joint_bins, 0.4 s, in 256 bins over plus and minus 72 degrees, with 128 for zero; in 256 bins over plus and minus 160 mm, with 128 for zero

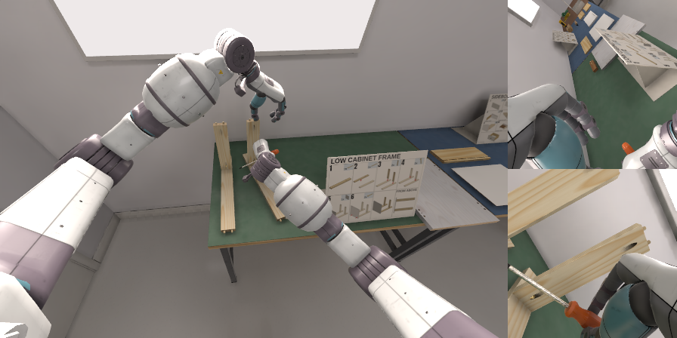R joints 40 18 -46 99 -21 -64 28, 786 -38 953, 54 -34 -77, 83 34 43, 7, tips 21 39 153, 24 77 155, 9 56 79. L joints 78 27 -53 98 -114 80 157, 730 -17 1193, 29 13 -95, -25 97 5, 44, tips 21 -26 153, 34 -90 155, 9 -90 154. Torso joints 557. Base. Head 2 46. Camera 125 3 1538, 69 3 -72, 4 -100 0

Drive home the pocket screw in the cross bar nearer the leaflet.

129 130 115 128 94 134 128 0 128 128 128 128 128 128 128 128 128 128 128 128 128 128 128 128 94 128 128 128 128 128 128 128 128 128 128 128 128 128 128 128
